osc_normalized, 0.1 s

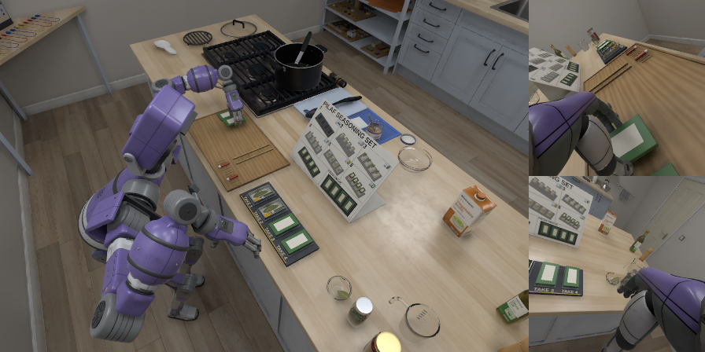R 414 -270 1170, 0 0 -100, 100 0 0, 96, tips 15 -12 123, 21 106 124, 4 106 125, -13 107 122. L 305 541 949, 0 0 -100, -53 85 0, 51, tips 15 -10 125, 24 -76 125, 6 -76 125, -10 -41 62. Base. Camera 519 -694 1953, -4 65 -75, 100 5 0

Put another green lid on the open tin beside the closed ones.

[0.000, 0.000, 0.000, 0.000, 0.000, 0.000, -1.00, 0.000, 0.000, 0.000, 0.000, 0.000, 0.000, 0.000, 0.000, 0.000, 0.000, 0.000, 0.000, 0.044, -0.113, 0.059, 0.000, 0.000, 0.000, 0.24, 0.000, 0.000, 0.000, 0.000, 0.000, 0.000, 0.000, 0.000, 0.000, 0.000, -0.007, -0.011, 0.000, 0.000, 0.000]
